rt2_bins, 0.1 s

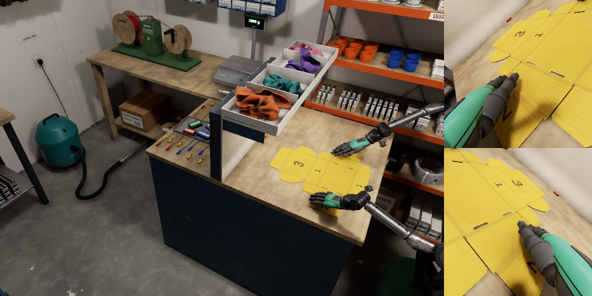R 590 -218 846, -2 10 -99, 94 35 2, 31, tips 56 104 74, 26 143 98, 4 156 100, -18 145 97, -40 123 85. L 586 196 847, -2 -10 -100, -94 34 -2, 30, tips 56 -104 75, 27 -144 96, 4 -153 102, -18 -144 98, -40 -123 85. Base. Camera 532 1271 1982, 39 -67 -63, -86 -51 1

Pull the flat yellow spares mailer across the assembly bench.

0 120 128 128 128 127 133 173 128 128 128 129 127 128 128 128 128 129 129 128 128 128 128 120 132 128 128 128 122 184 128 128 128 128 128 128 128 128 128 128 128 128 128 128 128 128 128 128
